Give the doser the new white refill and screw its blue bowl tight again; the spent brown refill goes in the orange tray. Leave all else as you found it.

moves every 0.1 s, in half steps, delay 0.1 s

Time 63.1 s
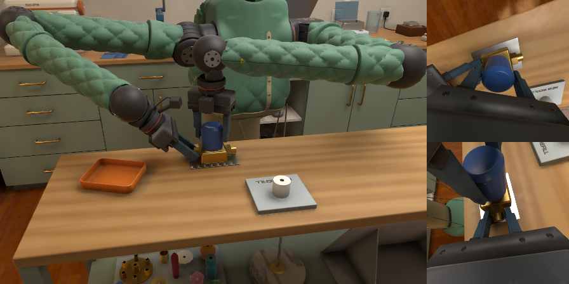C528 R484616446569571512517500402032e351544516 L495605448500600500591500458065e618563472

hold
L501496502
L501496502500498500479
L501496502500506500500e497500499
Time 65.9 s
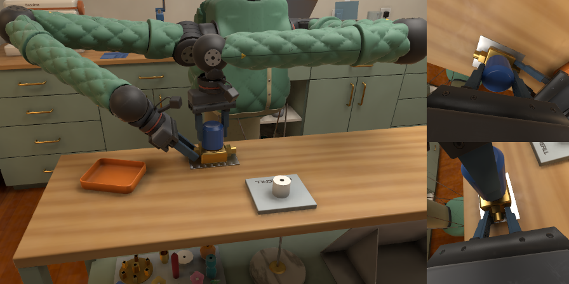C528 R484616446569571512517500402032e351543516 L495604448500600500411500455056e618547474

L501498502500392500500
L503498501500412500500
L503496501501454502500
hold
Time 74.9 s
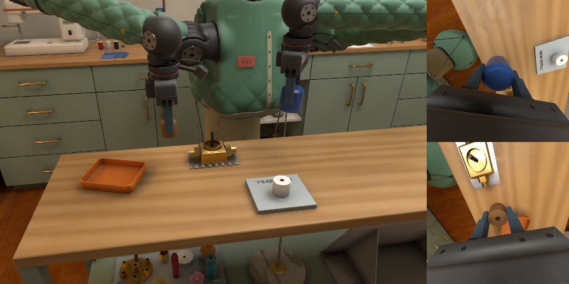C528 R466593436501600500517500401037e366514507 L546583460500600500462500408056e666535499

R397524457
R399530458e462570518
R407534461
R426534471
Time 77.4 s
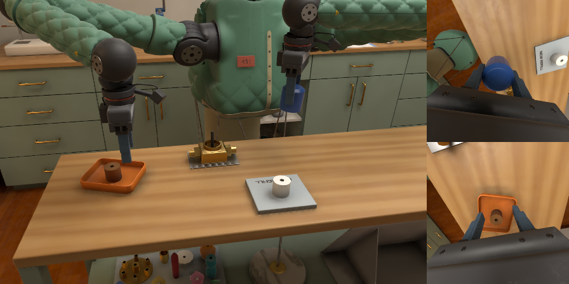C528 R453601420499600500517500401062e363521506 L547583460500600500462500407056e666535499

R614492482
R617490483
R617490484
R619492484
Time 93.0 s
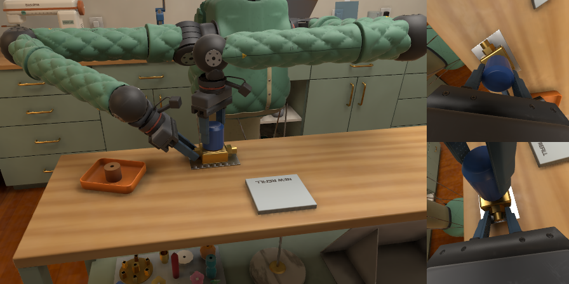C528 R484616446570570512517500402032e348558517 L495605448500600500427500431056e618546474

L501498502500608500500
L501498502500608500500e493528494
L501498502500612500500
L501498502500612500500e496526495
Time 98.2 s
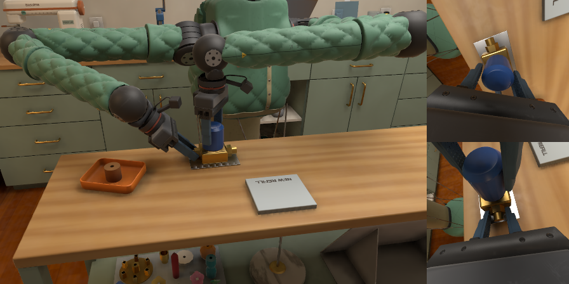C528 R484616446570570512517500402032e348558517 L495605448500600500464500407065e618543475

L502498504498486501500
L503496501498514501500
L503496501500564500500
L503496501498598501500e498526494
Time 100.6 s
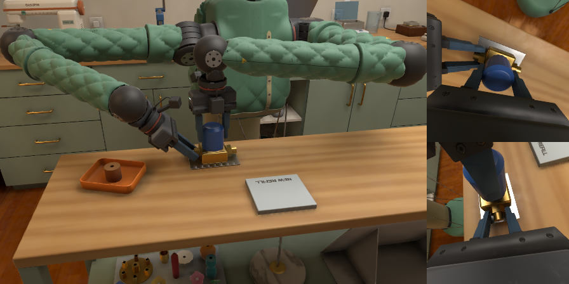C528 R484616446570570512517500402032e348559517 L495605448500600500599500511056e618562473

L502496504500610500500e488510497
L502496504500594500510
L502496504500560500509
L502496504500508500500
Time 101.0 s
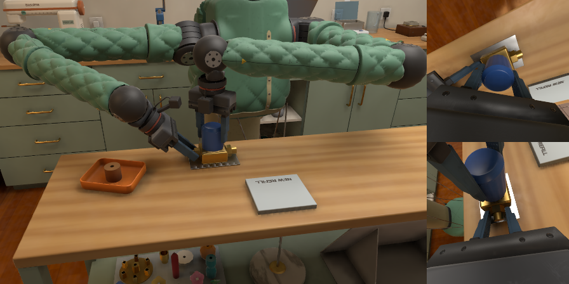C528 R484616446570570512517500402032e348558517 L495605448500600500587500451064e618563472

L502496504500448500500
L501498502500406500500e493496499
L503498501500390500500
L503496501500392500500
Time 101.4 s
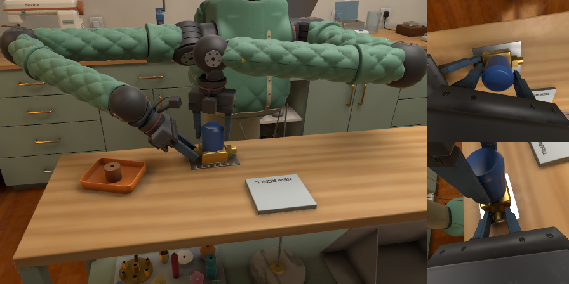C528 R484616446570571512517500402032e348558517 L495605448500600500600500491065e618562472

L501496502500390500500e493496499
L499496503500390500500
L502496504500388500500
L502498504500388500500e496492500
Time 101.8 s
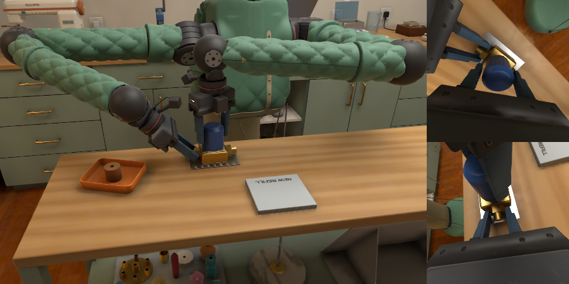C528 R484616446570571512517500402032e348558517 L495605448500600500568500573065e618560473

L503498501500388500500
L501496502500390500500
L501496502500390500500e493494499
L502496504500390500500
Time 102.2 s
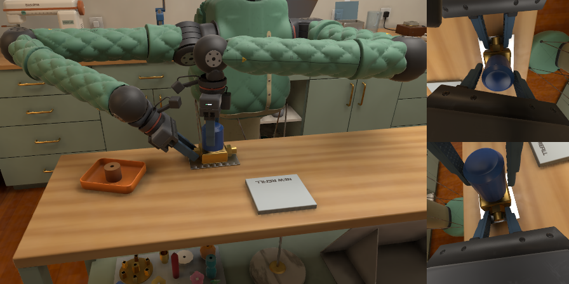C528 R484616446570571512517500402032e348558517 L495605448500600500503500600065e619558473

L502496504500388500500e491486499
L501498502500388500500
L501496502500388500500
L501498502500390500500e496492500
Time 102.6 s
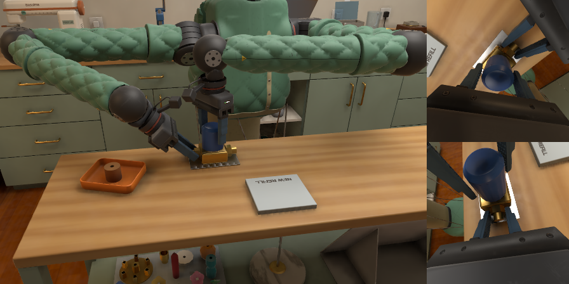C528 R484616446570571512518500402032e348558517 L495605448500600500429500570065e619554473

L501498502500392500500
L501496502500390500500
L502496504500392500500e494488501
L503496503500390500500
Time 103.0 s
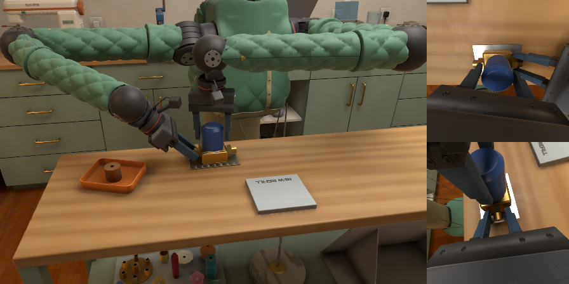C528 R484616446570571512518500402032e348558517 L495605448500600500400500497065e618551474

L501496502498388501500
L501496502498390501500e494486501
L502498504500390500500
L502498504501402502500e492484501
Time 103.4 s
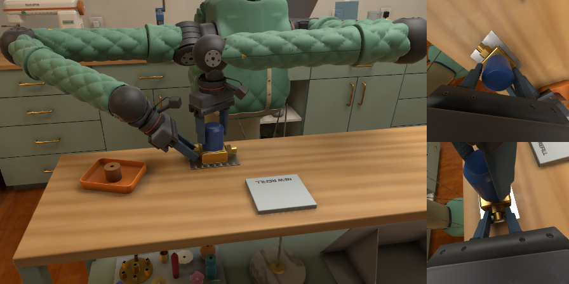C528 R484616446570571512518500402032e348558517 L495605448500600500434500425065e618547474

L501498502501446502500
L503494501500484500500
hold
hold
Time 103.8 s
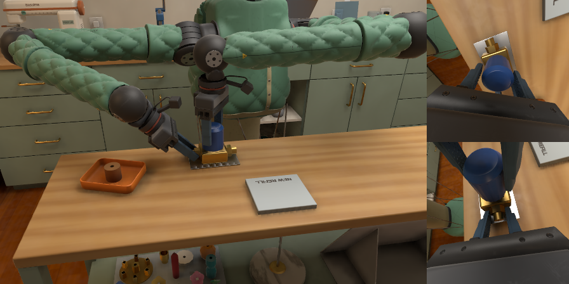C528 R484616446570571512518500402032e348558517 L495605448500600500464500407065e618544475

L501498502498490501479
hold
L502498504500532500500
L502496504500580500500
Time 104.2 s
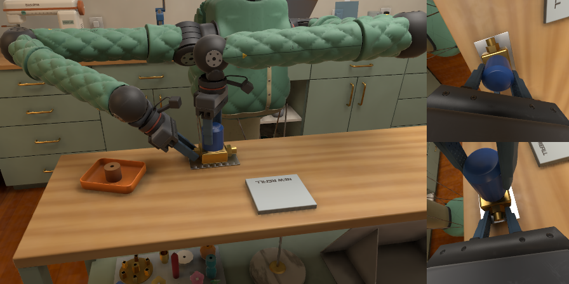C528 R484616446570571512518500402032e348558517 L495605448500600500459500409056e619544475

L502498504500604500500
L502498504500612500500e491526493
L502496504500612500500
L502496504500612500500
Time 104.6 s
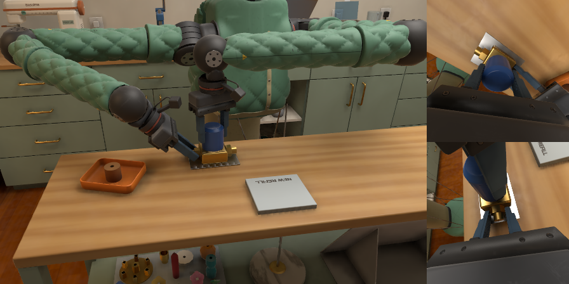C528 R484616446570571512517500402032e348558517 L495605448500600500410500456056e619548474

L502496504500610500500e493528494
L502496504500610500500
L502496504500610500500e494520496
L502496504500610500500
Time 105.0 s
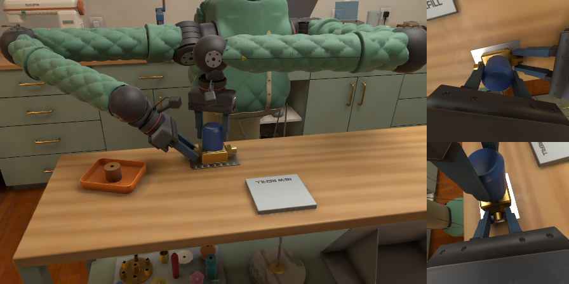C528 R484616446570571512517500402032e348558517 L495605448500600500406500534056e619552473

L502496504500612500500
L502496504500612500500e494522496
L502496504500612500500
L503496503500612500500
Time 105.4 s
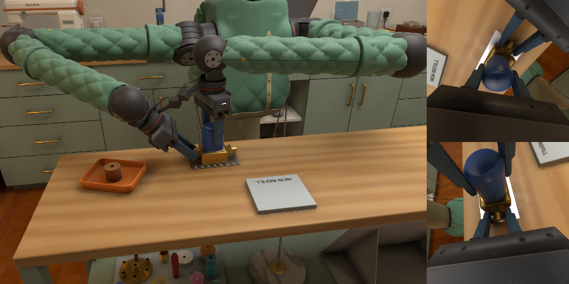C528 R484616446570571512517500402032e348558517 L495605448500600500462500592056e619556473

L503496503500608500500e492516497
L503496503500608500500
L503496503500610500500
L503496501500610500500e492516497
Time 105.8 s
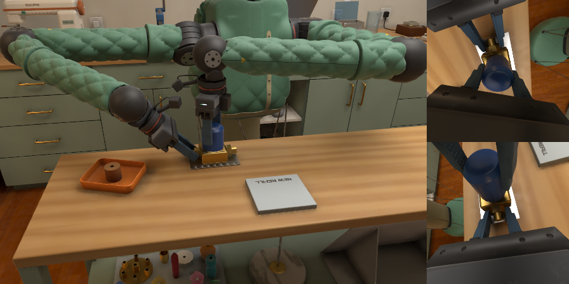C528 R484616446570570512517500402032e348558517 L495605448500600500540500592056e618558473

L503496501500612500500
L503496501500610500500
L501496502500612500500e495516498
L501496502500608500500
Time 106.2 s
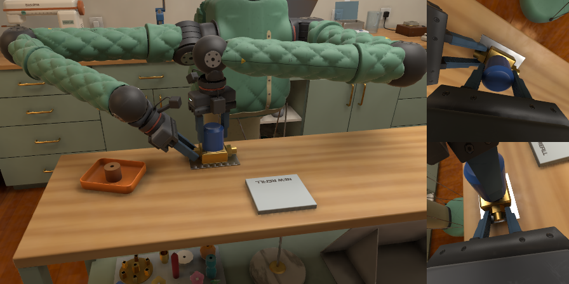C528 R484616446570571512517500402032e348558517 L495605448500600500594500533056e618561472

L501496502500610500500e490510498
L501496502500610500510
L501496502500584500509
L501496502500546500500
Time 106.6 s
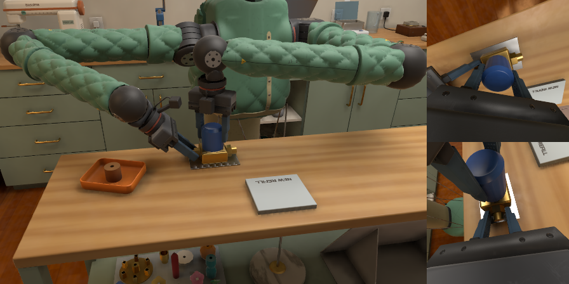C528 R484616446570571512517500402032e348559517 L495605448500600500588500452062e618563472

L501496502500484500500e497500499
L502498504500426500500
L503498503500398500500
L501498502500390500500e493498499
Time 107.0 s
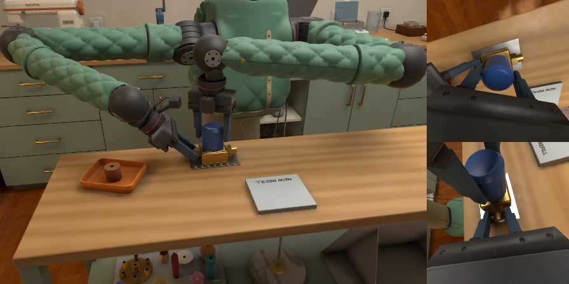C528 R484616446570571512517500402032e348558517 L495605448500600500598500479065e618562472

L501496502500388500500
L501496502500388500500e496492500
L501496502500388500500
L501496502500388500500
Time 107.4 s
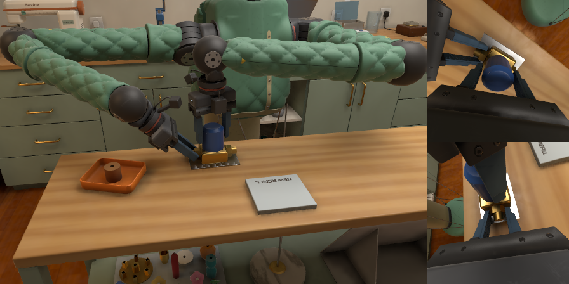C528 R484616446570571512517500402032e348559517 L495605448500600500576500565065e618560473

L502498504500388500500e493496499
L502498504500388500500
L501496502498388501500
L501496502500392500500e496490500
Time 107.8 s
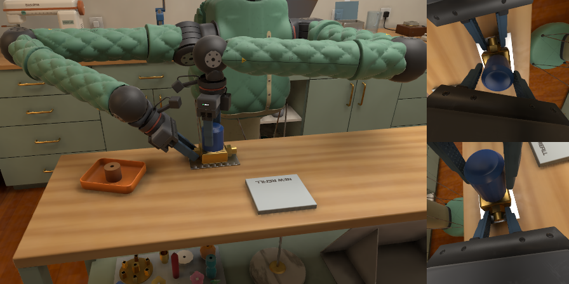C528 R484616446570571512517500402032e348558517 L495605448500600500514500599065e618558473

L501496502500390500500
L501496502500388500500
L502498504500390500500
L503498503500390500500e496492500
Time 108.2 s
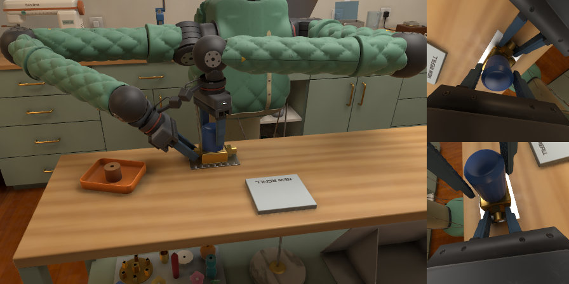C528 R484616446570571512517500402032e348558517 L495605448500600500430500572065e618555473

L502498504500390500500
L501496502500390500500e494486501
L501496502500390500500
L501496502500392500500
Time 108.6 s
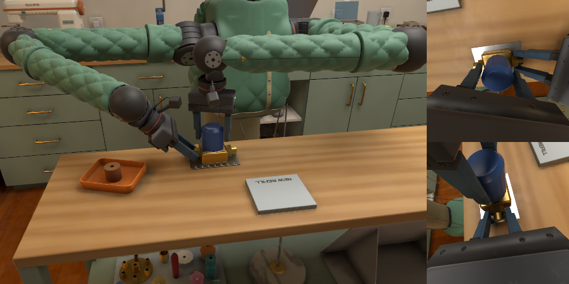C528 R484616446570571512517500402032e348558517 L495605448500600500400500509065e619552473

L501498502498390501500e491488499
L501496502498388501500
L502496504500390500500e496484502
L502496504501390502500
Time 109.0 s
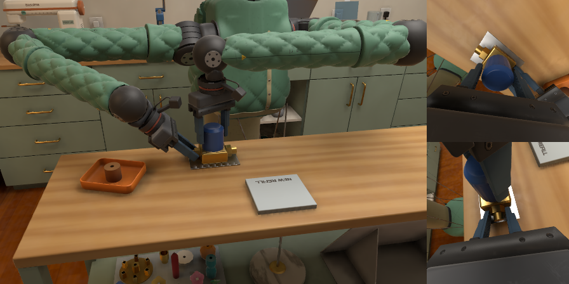C528 R484616446570571512517500402032e348558517 L495605448500600500432500427065e618547474

L501496502500416500500
L501498502500462500500
hold
hold
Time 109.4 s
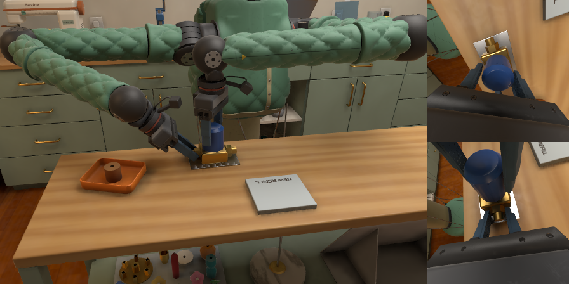C528 R484616446570571512517500402032e348558517 L495605448500600500464500407065e618545475

L503496503500500500479
hold
L501496502
hold
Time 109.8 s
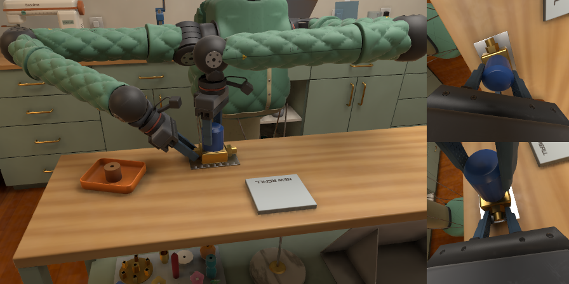C528 R484616446570571512517500402032e348558517 L495605448500600500464500407055e619545475

hold
L501496502498530501500
L501496502498576501500e491518495
L501496502498604501500
L501496502498612501500
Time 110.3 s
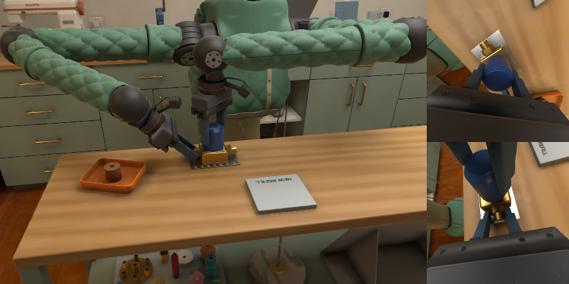C528 R484616446570571512517500402032e348558517 L495605448500600500434500425055e619547474

L502496504498616501500e493526494
L502496504498612501500
L502496504500612500500
L502496504500610500500e494520496
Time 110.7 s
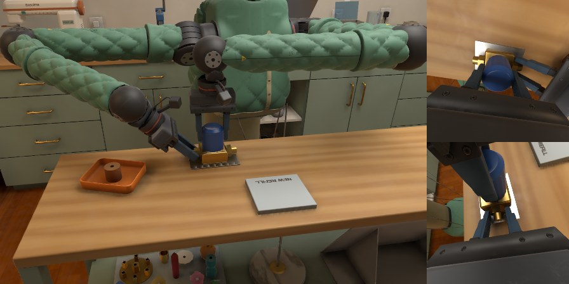C528 R484616446570570512517500402032e348558517 L495605448500600500400500498055e619551474

L502496504501608502500
L502496504501610502500
L502496504501608502500e494522496
L502496504501608502500
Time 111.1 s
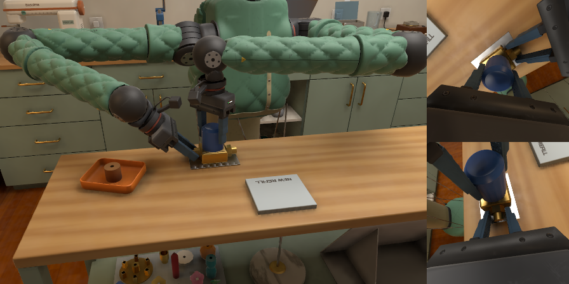C528 R484616446570570512517500402032e348558517 L495605448500600500429500571055e619555473

L502496504500610500500
L502496504500608500500e489520496
L502496504500610500500
L502496504500606500500
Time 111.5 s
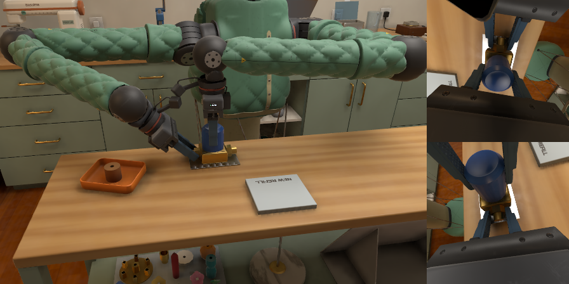C528 R484616446570571512517500402032e348558517 L495605448500600499502501600055e618558473

L502496504500610500500e492518497
L502496504500608500500
L503496501500596500500e495510498
L503496501500584500500
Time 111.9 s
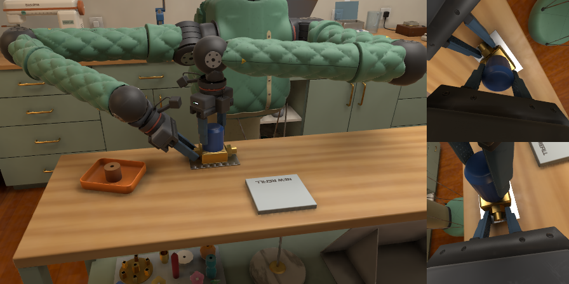C528 R484616446570571512518500402032e348558517 L495606448500600500573500569055e618560473

L501496502500570500500
L501496502500560500500
L501496502500552500500
L501496502500544500500
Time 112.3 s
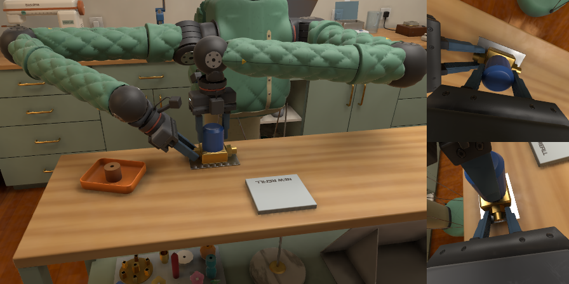C528 R484616446570571512517500402032e348558517 L495606448500600500597500526055e618562473

L501496502500536500500
L501496502500532500500
L501496502500530500500e493500499
L501496502500528500500
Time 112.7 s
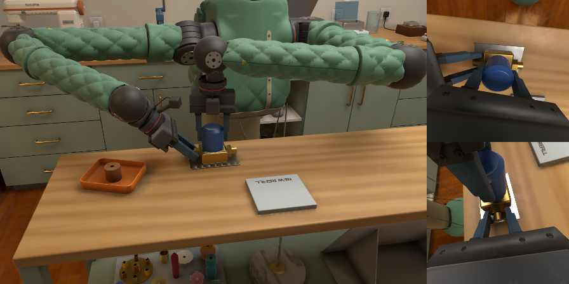C528 R484616446570571512517500401032e348558517 L495606448500600500600500498055e618562472

L501496502500520500500
L502496504500514500500
L502498504500498500500
hold
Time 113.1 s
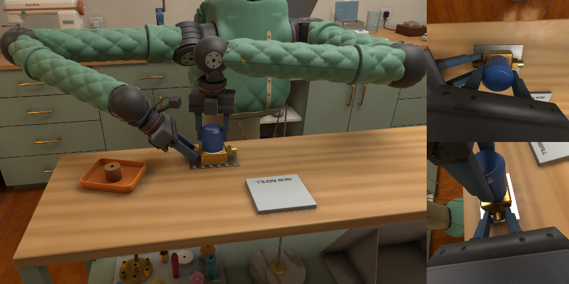C528 R483616446570570512517500401032e348559517 L495606448500600500600500492055e618562472

R501496502500500500500
hold
hold
R501496502500500500516 L502498504500498500516
R498494501500500500522 L502492504500498500522
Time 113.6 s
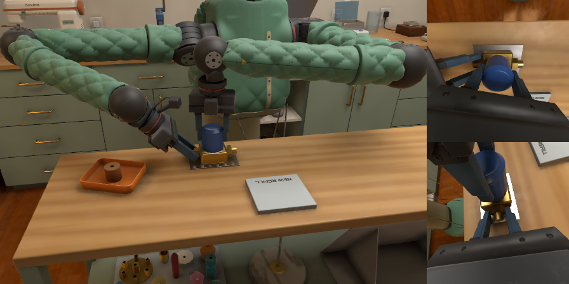C528 R483616446570570512517500402032e348559517 L495606448500600500600500492055e618562472

R480474500 L502470504
R462450497500500500516 L501444502500500500509
R447424494 L501420502
R445412493 L502408504499500498504e486452502
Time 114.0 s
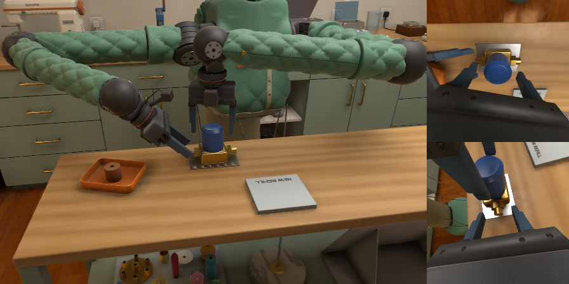C528 R478609445570570512517500401058e346562521 L495598448500600500600500493085e618560473

R455422496 L503420503e486458502
R469442498 L503442503e487472501
R485466500 L503468501
R496488500500500500503
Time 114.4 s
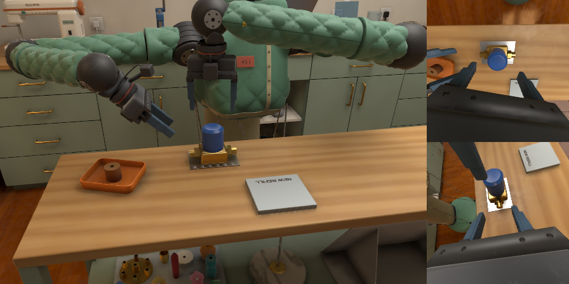C528 R469595443570570512517500401058e343569527 L495583448500600500600500493089e617550473

R501498502 L501498502
hold
R502496504
hold
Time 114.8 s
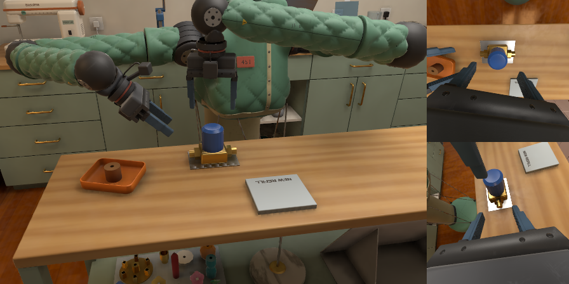C528 R469595443570570512517500401061e343569527 L495583448500600500600500493089e617549473

hold
hold
hold
hold
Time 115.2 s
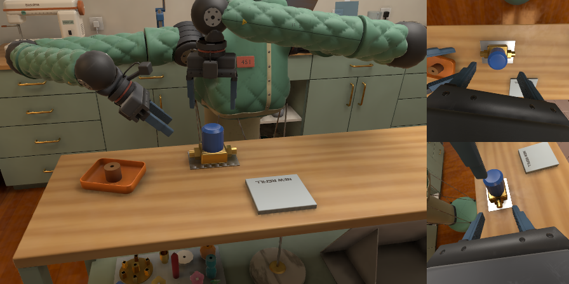C528 R469595443570570512517500401061e343569527 L495583448500600500600500493089e617550473

hold
hold
hold
hold
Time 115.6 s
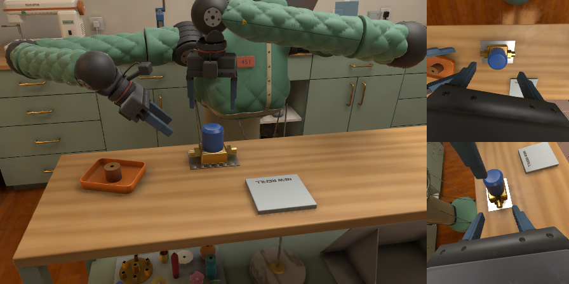C528 R469595443570570512517500401061e343569527 L495583448500600500600500493089e617550473

done
